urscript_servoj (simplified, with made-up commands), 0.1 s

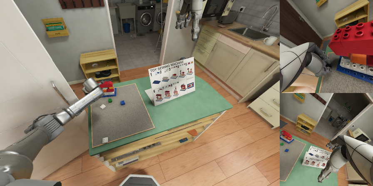R joints 89 59 -39 100 -103 100 -133, 585 -144 590, 0 0 -100, 99 16 0, 104, tips 9 -10 133, 25 112 135, 6 113 135, -11 113 131. L joints 34 35 -40 68 12 -76 88, 720 427 33, 0 0 -100, -57 -82 0, 10, tips 16 -33 134, 26 -58 136, 7 -59 136, -11 -43 71. Torso joints 889. Base. Camera 136 4 736, 67 3 -74, 4 -100 0
right: servoj([1.5471, 1.0255, -0.6845, 1.7435, -1.7912, 1.7533, -2.3201])
right: rq_move(0)
right: set_thumb([0.009, -0.010, 0.133])
right: set_index([0.025, 0.112, 0.135])
right: set_middle([0.006, 0.113, 0.135])
right: set_ring([-0.011, 0.113, 0.131])
left: servoj([0.5993, 0.6076, -0.6934, 1.1808, 0.2015, -1.3239, 1.5427])
left: rq_move(231)
left: set_thumb([0.016, -0.033, 0.134])
left: set_index([0.026, -0.058, 0.136])
left: set_middle([0.007, -0.059, 0.136])
left: set_ring([-0.011, -0.043, 0.071])
set_torso([0.889])
set_base([0.000, 0.000, 0.0000])

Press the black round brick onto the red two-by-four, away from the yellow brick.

right: servoj([1.5470, 1.0258, -0.6842, 1.7445, -1.7910, 1.7535, -2.3194])
right: set_middle([0.007, 0.113, 0.135])
left: servoj([0.6019, 0.6365, -0.6651, 1.2646, 0.2188, -1.3916, 1.5144])
left: rq_move(255)
left: set_thumb([0.017, -0.041, 0.132])
left: set_index([0.025, -0.052, 0.134])
left: set_middle([0.007, -0.058, 0.134])
left: set_ring([-0.011, -0.043, 0.069])
set_base([0.000, 0.000, 0.0003])
